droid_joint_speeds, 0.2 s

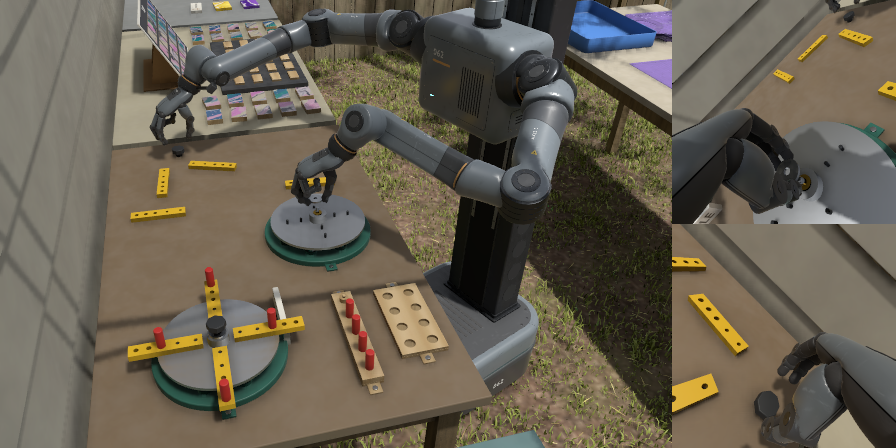R joints 34 79 -41 79 73 -46 21, 639 -552 62, 0 0 -100, 98 -18 0, 54, tips 17 12 123, 27 81 125, 6 82 124, -13 40 67. L joints 53 44 -57 120 45 -73 46, 533 -16 104, -1 0 -100, -82 57 1, 23, tips 18 -26 124, 25 -66 125, 6 -64 124, -14 -43 56. Torso joints 567. Base. Camera 1182 962 871, -48 -66 -58, -81 59 0

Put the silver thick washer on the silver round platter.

[0.00, 0.00, 0.00, 0.00, 0.00, 0.00, 0.00, 0.44, 0.000, 0.000, 0.000, 0.000, 0.000, 0.000, 0.000, 0.000, 0.000, 0.000, 0.000, 0.000, -0.07, 0.01, -0.01, 0.01, -0.02, 0.06, 0.00, 0.92, 0.000, 0.000, 0.000, 0.000, 0.008, -0.003, 0.000, 0.000, 0.000, 0.000, 0.000, 0.000, 0.000, 0.000, 0.000, 0.00]
